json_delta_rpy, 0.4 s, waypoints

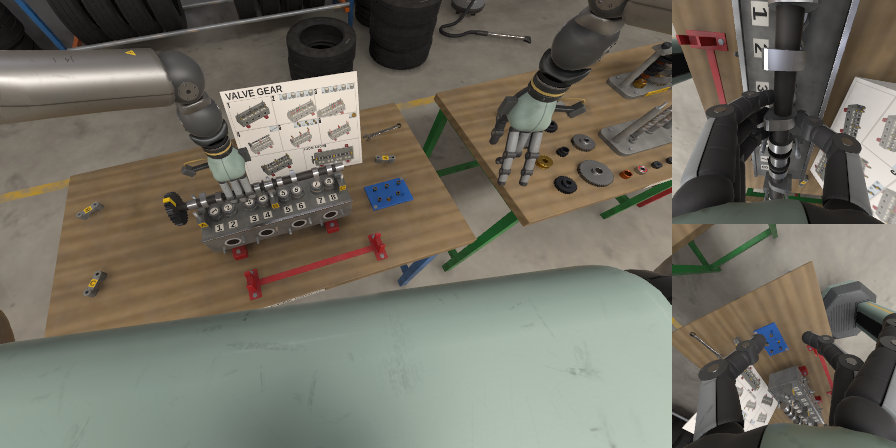R 493 -443 313, -1 0 -100, -99 17 1, 42, tips 0 -31 145, 23 102 129, 0 29 147, -23 102 129. L 534 186 199, -6 -3 -100, 98 17 -6, 24, tips 0 20 144, 23 -17 146, 0 -22 148, -23 -16 147. Base. Camera 120 -9 781, 44 -6 -90, -13 -99 0

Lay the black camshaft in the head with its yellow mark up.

{"right": {"position": {"x": -0.9, "y": 0.1, "z": 1.2}, "rotation": {"roll": 0.0, "pitch": -0.1, "yaw": 0.0}, "thumb": {"thumb_x": 0.0, "thumb_y": -0.8, "thumb_z": -0.1}, "index": {"index_x": 0.0, "index_y": -0.2, "index_z": 0.0}, "middle": {"middle_x": 0.0, "middle_y": 0.3, "middle_z": -0.1}, "ring": {"ring_x": 0.0, "ring_y": -0.2, "ring_z": 0.0}}, "left": {"position": {"x": -0.1, "y": -0.5, "z": -8.3}, "rotation": {"roll": -0.2, "pitch": 0.0, "yaw": -0.1}, "grip": 0.07, "thumb": {"thumb_x": 0.0, "thumb_y": -38.9, "thumb_z": -24.3}, "index": {"index_x": 0.0, "index_y": 21.3, "index_z": -8.7}, "middle": {"middle_x": 0.0, "middle_y": 28.3, "middle_z": -11.5}, "ring": {"ring_x": 0.0, "ring_y": 22.4, "ring_z": -9.9}}, "base": {"forward": 0.0, "left": -0.1, "turn_left": 0.0}}
